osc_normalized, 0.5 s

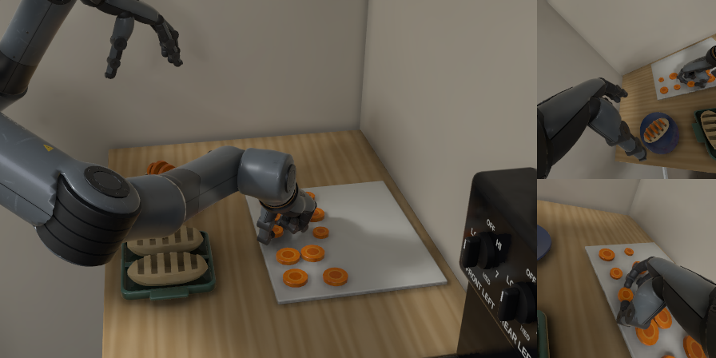R 631 -216 917, -9 23 -97, 96 29 -2, 12, tips 17 26 108, 26 65 109, 6 44 69, -13 40 61. L 506 6 1187, 0 0 -100, -100 0 0, 96, tips 17 13 122, 29 -106 123, 6 -107 125, -18 -107 121. Base. Camera 26 -1090 1637, 48 72 -50, 83 -56 0

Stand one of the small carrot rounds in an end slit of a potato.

[-0.174, 0.058, 0.302, -0.380, -0.191, 0.204, 0.82, 0.000, 0.000, 0.000, 0.000, 0.000, 0.000, 0.000, 0.000, 0.000, 0.000, 0.000, 0.000, 0.000, 0.000, 0.000, 0.000, 0.000, 0.000, -1.00, 0.000, 0.000, 0.000, 0.000, 0.000, 0.000, 0.000, 0.000, 0.000, 0.000, 0.000, 0.000, 0.000, 0.000, 0.000]
